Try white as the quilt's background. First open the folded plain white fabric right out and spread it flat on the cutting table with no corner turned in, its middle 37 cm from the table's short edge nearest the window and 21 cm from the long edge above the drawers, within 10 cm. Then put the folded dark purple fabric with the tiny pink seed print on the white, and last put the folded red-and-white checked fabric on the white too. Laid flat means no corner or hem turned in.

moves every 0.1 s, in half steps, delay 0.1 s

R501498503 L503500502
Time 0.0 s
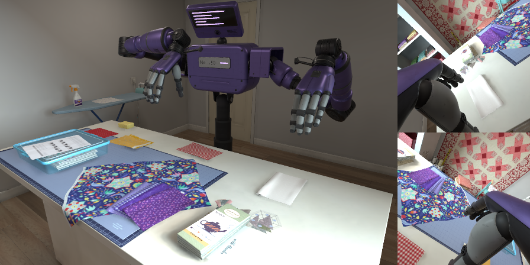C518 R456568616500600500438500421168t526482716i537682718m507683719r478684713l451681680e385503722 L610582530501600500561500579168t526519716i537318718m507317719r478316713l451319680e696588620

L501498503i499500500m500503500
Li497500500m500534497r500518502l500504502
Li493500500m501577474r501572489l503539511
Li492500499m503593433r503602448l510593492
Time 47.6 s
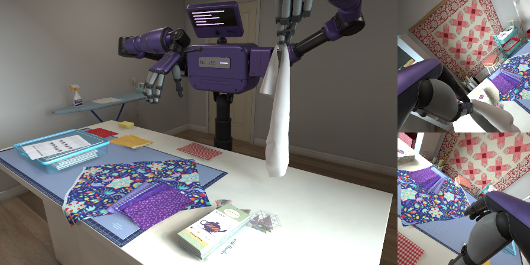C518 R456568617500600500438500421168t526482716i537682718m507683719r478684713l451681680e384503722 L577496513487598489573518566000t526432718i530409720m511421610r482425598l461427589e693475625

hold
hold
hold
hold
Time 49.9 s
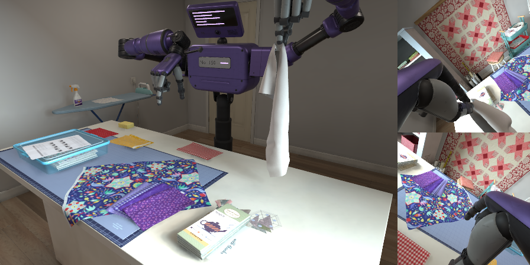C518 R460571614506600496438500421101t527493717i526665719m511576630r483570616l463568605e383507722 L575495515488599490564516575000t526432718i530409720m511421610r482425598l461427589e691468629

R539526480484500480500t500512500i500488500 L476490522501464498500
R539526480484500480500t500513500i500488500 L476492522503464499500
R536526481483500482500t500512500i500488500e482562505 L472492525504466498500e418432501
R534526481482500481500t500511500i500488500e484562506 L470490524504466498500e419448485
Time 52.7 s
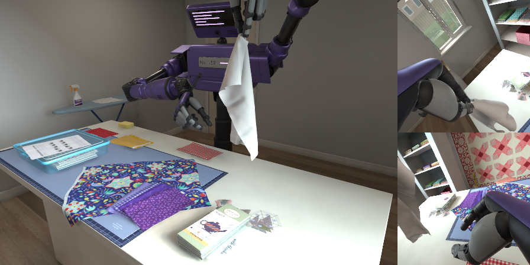C518 R503599586565557449438500421028t526544718i527619719m511576630r483570616l463568604e384576725 L544488536500600500439500579000t526432718i530409720m511421610r482425598l461427589e633441619

hold
L502498504
hold
Ri500501500m499500500
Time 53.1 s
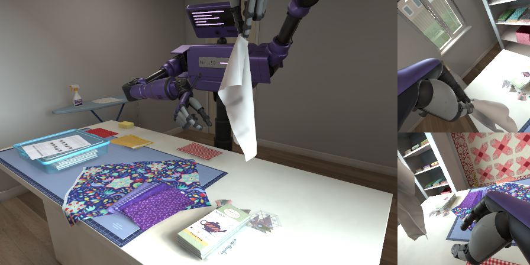C518 R503599586565557449438500421028t526544718i527619719m511576630r483570616l463568604e384576725 L544488535500600500439500579000t526432718i530409720m511421610r482425598l461427589e633441618

hold
hold
hold
hold
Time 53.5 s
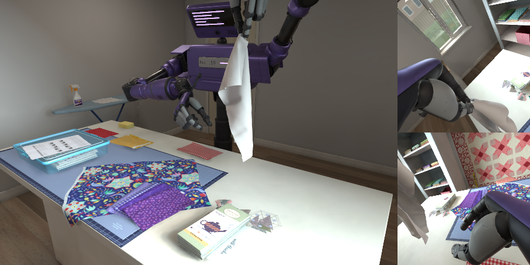C518 R503599586565557449438500421028t526544718i527620719m510576630r483570616l463568604e384576725 L544488535500600500439500579000t526432718i530409720m511421610r482425598l461427589e633441618

hold
hold
Rm499500500
hold
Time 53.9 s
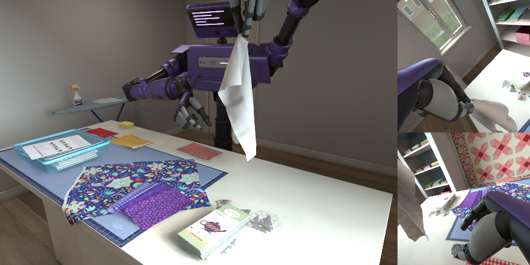C518 R503599586565557449438500421028t526544718i527620719m510576630r483570616l463568604e384576725 L544488535500600500439500579000t526432718i530409720m511421610r482425598l461427589e633441618

Ri500501500
hold
Ri501500500m499500500
hold
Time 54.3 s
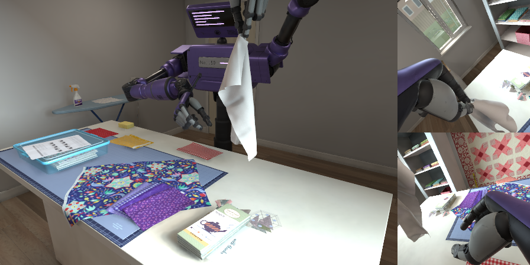C518 R503599586565557449438500421028t526544718i528620719m510576630r483570616l463568604e384576725 L544488535500600500439500579000t526432718i530409720m511421610r482425598l461427589e633441618

Rm499500500
Rm499500500
Rm498500500
Ri501500500
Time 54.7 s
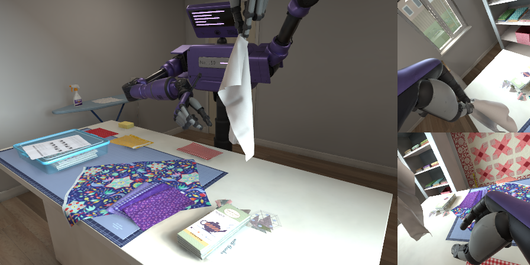C518 R503599586565557449438500421028t526544718i529620719m509576630r483570616l463568604e384576725 L544488535500600500439500579000t526432718i530409720m511421610r482425598l461427589e633441618

hold
Ri501501500m499500500
Ri499501500m499500500
Ri499501500
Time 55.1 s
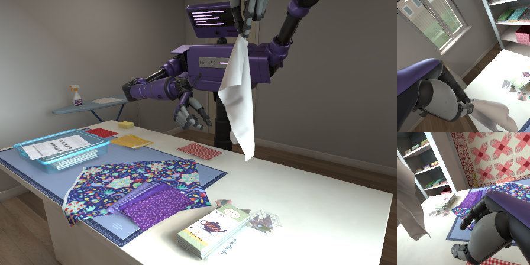C518 R503599586565557449438500421028t526544718i531619719m507576630r483570616l463568604e384576725 L544488535500600500439500579000t526432718i530409720m511421610r482425598l461427589e633441618

Ri499500500m499500500
Ri500501500m498500500
Ri501500500
Rm498500500
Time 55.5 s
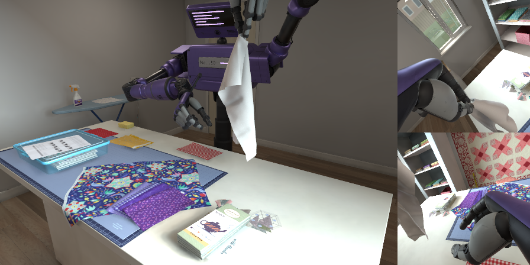C518 R503599586565557449438500421028t526544718i532620720m506576630r483570616l463568604e384576725 L544488535500600500439500579000t526432718i530409720m511421610r482425598l461427589e633441618

hold
R513502499497504498500t500504500i499499500
R535506490490514493500i500499500
R557510482484522487500m499500500e574590479
R566512479479528484500m498500500e592602476
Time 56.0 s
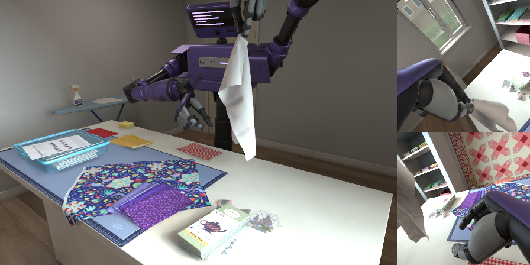C518 R505599585564554445435499424025t526547718i533620720m505576630r483570616l463568604e388581724 L544488535500600500439500579000t526432718i530409720m511421610r482425598l461427589e633441618

R565512478479528484500i500499500e600600479
R565512481479528484500e606596481
R565510478479528484500e612586482
R566512476479528484500e615576484
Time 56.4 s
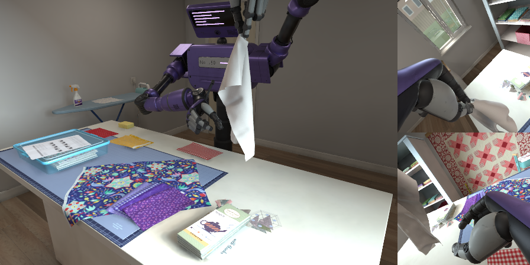C518 R518601579557539427422498438024t526548718i535619720m504576630r483570616l463568604e408600719 L544488535500600500439500579000t526432718i530409720m511421610r482425598l461427589e633441618

R562510474481524485500t500501499i499504499e610560486
R554510473484520487500t500507498i500498498m499500499r500500498l501500498e595540486
R541508470489514491500t500500499i499502500m499500500r499500500l501500500e575520484
R534508467t500499500i499504500r500500501e550504482
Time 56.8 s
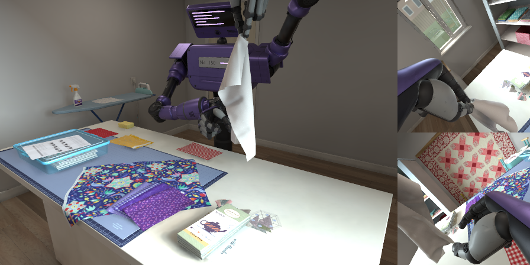C518 R529603572546524415412499452022t526550717i535620719m504576629r483570615l463568604e431613715 L544488535500600500439500579000t526432718i530409720m511421610r482425598l461427589e633441618

R527508465t501508498i501496499m499501498r500500498l500500498e534494481
R523506465t502521495i502483496m500499494r500500495l501500495e526488481
R521506464t502527493i502476494m500499494r500500495l501501495e525486480
R521506464i501482495m500499494r500500495l502501496e526486481
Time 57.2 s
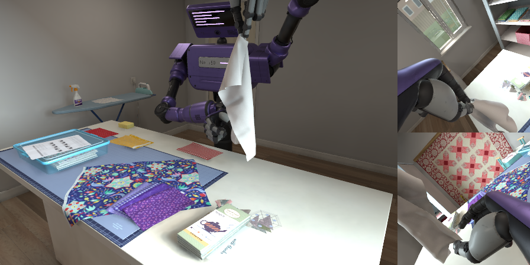C518 R535604563544520413411500455010t527559715i537615718m503575626r483570613l463569602e441613711 L544488535500600500439500579000t526432718i530409720m511421610r482425598l461427589e633441618

R517506470t498479505i496517504m499501506r500500505l500499505e521488485
Ri495518506m501502507e508492491
Ri494514504m503502507
Ri495503501m503501502
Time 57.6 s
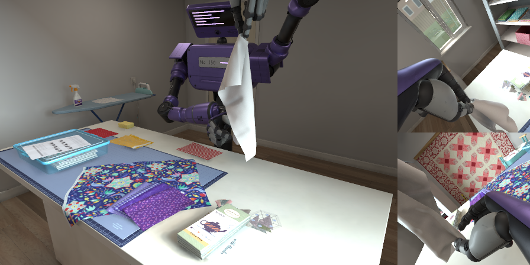C518 R538606557544521413411500454015t527555716i535618719m504575628r483570615l463568603e446611708 L544488535500600500439500579000t526432718i530409720m511421610r482425598l461427589e633440618

R502496501i495500500m503501502
R504498501
Ri497497499m502501501
R504496501
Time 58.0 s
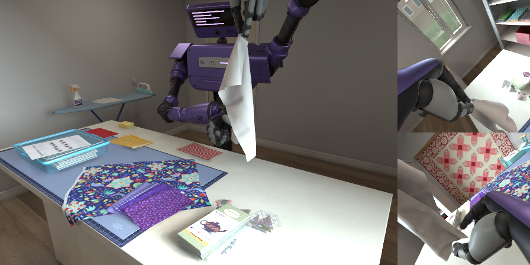C518 R538606557545521413411500454024t526548717i530622720m508575629r483570616l463568605e446611708 L544488535500600500439500579000t526432718i530409720m511421610r482425598l461427589e633441618

R504496501i498497500
Ri499498500
Ri500497500
Ri500496500
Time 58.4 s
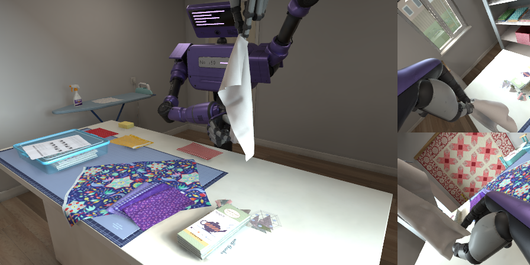C518 R539606557545521413411500454024t526548717i528621720m509576629r483570616l463568605e447611708 L544488535500600500439500579000t526432718i530409720m511421610r482425598l461427589e633441618

Rm499501501
Rt500501500i500499499
Rt501509499i502492498m499500497r500501496l501501497
Rt500499500i500501500m499500501r500501500l501500500
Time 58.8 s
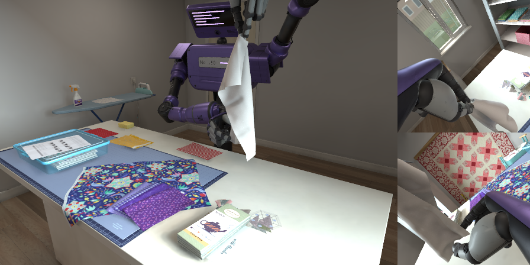C518 R539606557545521413411500454023t526548717i529618720m509576629r483570616l463568605e447611708 L544488535500600500439500579000t526432718i530409720m511421610r482425598l461427589e633441618

Rt501505499i501494499m499500499r500500498l501501498
Rt501512497i502487497m499500495r500501495l501501496
Rt501518495i502482495r500500495
Rt499492502i498508502m499500499r499500500l501500500
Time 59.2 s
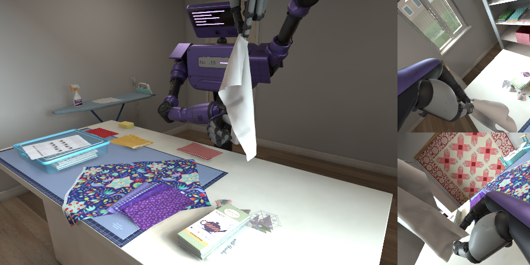C518 R539606557545521413411500454011t527556716i532611718m508576626r483571612l463569601e447611708 L544488535500600500439500579000t526432718i530409720m511421610r482425598l461427589e633441618

Ri500513504m499500504r499500504l500499503
Ri500512504r500500504
Ri500502501m500500504r500500503l500500503
Rm500501503r500500502l501500502
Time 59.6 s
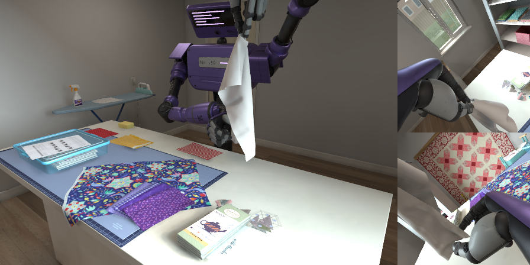C518 R539606557545521413411500454020t526549718i532616720m507575627r482570614l463569602e447611708 L544488535500600500439500579000t526432718i530409720m511421610r482425598l461427589e633441618

hold
hold
hold
hold
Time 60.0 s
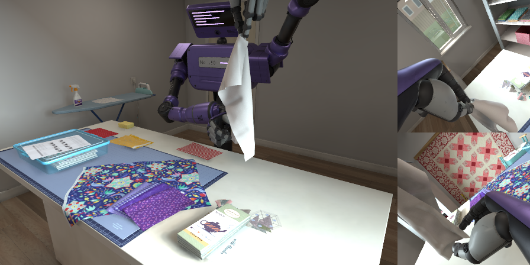C518 R539606557545521413411500454022t526548718i532617720m507576629r482571615l463569604e447611708 L544488535500600500439500579000t526432718i530409720m511421610r482425598l461427589e633441618

Rm499500501
Ri500499500
hold
Ri500499500
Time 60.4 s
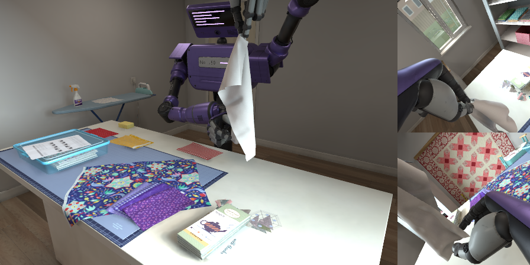C518 R539606557545521413411500454022t526548718i532617720m506576630r482571615l463569604e447611708 L544488535500600500439500579000t526432718i530409720m511421610r482425598l461427589e633441618

Ri500499500m499501500
Ri501499500
Ri501499499m498501501
Rt500503500i498499499m500500501
Rt500506500i497497499
